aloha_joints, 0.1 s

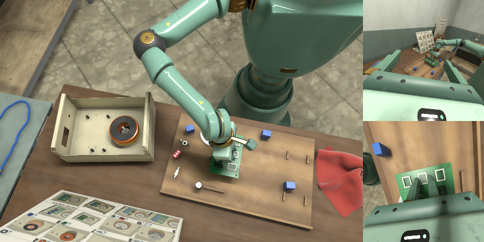R joints 93 54 -92 102 -106 79 -60, 505 -210 71, 6 34 -94, 99 -13 2, 20. L joints 45 40 23 129 -107 101 -38, 403 242 404, 49 -86 -13, -87 -48 -6, 110. Torso joints 303. Camera 755 -316 892, -39 -8 -92, -9 99 -4
[0.785, 0.703, 0.406, 2.256, -1.866, 1.763, -0.669, 1.00, 1.616, 0.936, -1.606, 1.779, -1.854, 1.380, -1.039, 0.18, 0.303]

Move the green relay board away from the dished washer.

[0.786, 0.703, 0.406, 2.257, -1.865, 1.763, -0.667, 1.00, 1.604, 0.787, -1.598, 1.710, -1.873, 1.378, -0.952, 0.00, 0.303]
